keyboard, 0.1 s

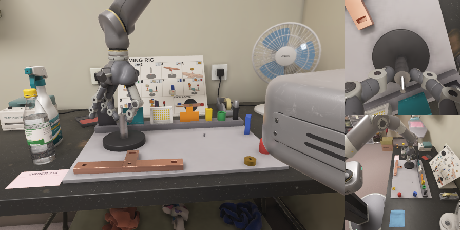R -169 222 712, -3 100 1, -92 -4 39, 24, tips 0 -26 175, 30 98 176, 0 22 178, -30 98 175. Camera 330, -1 30 95, 100 2 0

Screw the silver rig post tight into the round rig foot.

> r5 z6 thumb 0 -2 0 middle 0 1 0
